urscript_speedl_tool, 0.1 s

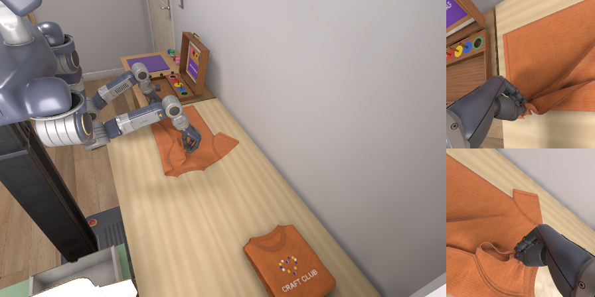R -131 780 852, -28 96 -9, 91 29 29, 0, tips 15 41 125, 23 52 126, 4 51 125, -13 47 121, -28 49 110. L -336 790 1099, -27 90 -35, -56 -44 -70, 0, tips 13 -38 125, 22 -51 126, 4 -52 126, -13 -47 122, -28 -49 109. Base. Camera 828, 2 68 74, 100 -4 0

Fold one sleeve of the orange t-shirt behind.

speedl(in_tool([0.010, 0.032, 0.026, 0.03, 0.01, 0.02]), a=5) # right
rq_move(255) # right
set_thumb([0.000, 0.000, 0.000]) # right
set_index([0.000, 0.000, 0.000]) # right
set_middle([0.000, 0.000, 0.000]) # right
set_ring([0.000, 0.000, 0.000]) # right
set_little([0.000, 0.000, 0.000]) # right
speedl(in_tool([0.001, -0.017, 0.007, -0.10, 0.13, -0.27]), a=5) # left
rq_move(254) # left
set_thumb([0.000, 0.000, 0.000]) # left
set_index([0.000, 0.000, 0.000]) # left
set_middle([0.000, 0.000, 0.000]) # left
set_ring([0.000, 0.000, 0.000]) # left
set_little([0.000, 0.000, 0.000]) # left
set_base([0.000, 0.000, 0.00])
